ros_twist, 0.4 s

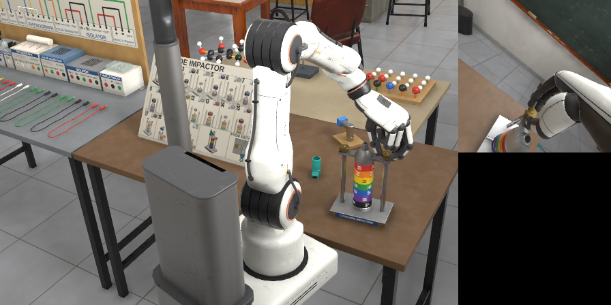R 520 -22 234, 1 1 -100, 29 -96 -1, 22, tips 21 46 176, 34 89 177, 9 88 177, -14 57 88, -30 57 79. Base. Camera -704 -715 1083, 57 63 -52, 71 -70 -7

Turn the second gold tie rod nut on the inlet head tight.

twist: {linear: {x: 0.004, y: 0.002, z: 0.001}, angular: {x: -0.03, y: 0.01, z: -1.80}}
gripper: {position: 0.006}
thumb: {thumb_x: 0.001, thumb_y: 0.008, thumb_z: -0.002}
index: {index_x: -0.001, index_y: -0.003, index_z: -0.001}
middle: {middle_x: -0.002, middle_y: -0.002, middle_z: 0.001}
ring: {ring_x: 0.000, ring_y: 0.003, ring_z: -0.011}
little: {little_x: -0.002, little_y: 0.003, little_z: -0.010}
cmd_vel: {linear: {x: 0.000, y: 0.000}, angular: {z: 0.000}}
